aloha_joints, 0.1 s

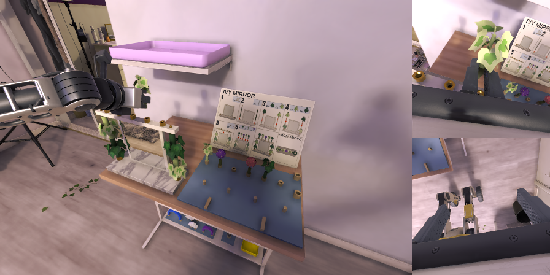R joints 140 56 -109 96 -61 110 -140, 388 -300 413, 0 0 -100, 0 -100 0, 110. L joints 120 87 -115 123 41 -49 -118, 516 385 312, 90 9 -43, 10 -99 1, 11. Torso joints 346. Base. Head 21 35. Camera 122 32 516, 77 29 -57, 36 -93 0
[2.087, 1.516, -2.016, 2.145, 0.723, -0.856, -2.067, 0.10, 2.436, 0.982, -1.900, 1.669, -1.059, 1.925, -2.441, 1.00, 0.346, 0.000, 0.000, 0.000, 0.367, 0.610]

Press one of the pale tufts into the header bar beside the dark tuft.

[2.079, 1.637, -1.975, 2.058, 0.864, -0.757, -2.313, 0.06, 2.436, 0.982, -1.900, 1.669, -1.059, 1.925, -2.441, 1.00, 0.346, 0.000, 0.000, 0.000, 0.365, 0.610]
